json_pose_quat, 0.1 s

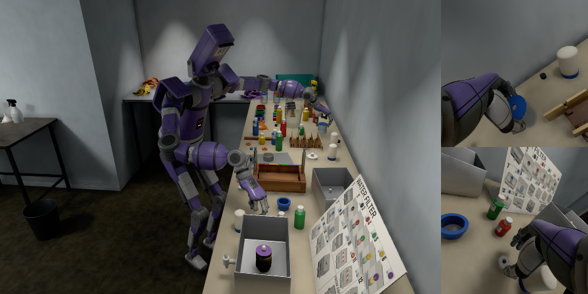R 642 -320 62, 0 0 -100, 97 -26 0, 44, tips 15 17 125, 24 76 126, 6 76 125, -10 40 66. L 495 652 74, 0 0 -100, -87 -50 0, 50, tips 15 -14 124, 24 -79 126, 7 -79 126, -10 -40 59. Base. Camera 1193 -1158 818, -59 68 -43, 77 64 -4
{"right": {"position": [0.642, -0.320, 0.062], "rotation": [0.001, 0.793, 0.609, 0.000], "gripper": 0.044, "thumb": [0.015, 0.017, 0.125], "index": [0.024, 0.076, 0.126], "middle": [0.006, 0.076, 0.125], "ring": [-0.010, 0.040, 0.066]}, "left": {"position": [0.495, 0.652, 0.074], "rotation": [0.000, -0.867, 0.499, 0.000], "gripper": 0.050, "thumb": [0.015, -0.014, 0.124], "index": [0.024, -0.079, 0.126], "middle": [0.007, -0.079, 0.126], "ring": [-0.010, -0.040, 0.059]}, "base": [0.000, 0.000, 0.000]}

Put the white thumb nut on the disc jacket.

{"left": {"position": [0.496, 0.644, 0.122], "rotation": [0.000, -0.865, 0.501, -0.001], "gripper": 0.035, "thumb": [0.016, -0.031, 0.122], "index": [0.023, -0.069, 0.124], "middle": [0.006, -0.071, 0.124], "ring": [-0.010, -0.041, 0.058]}}
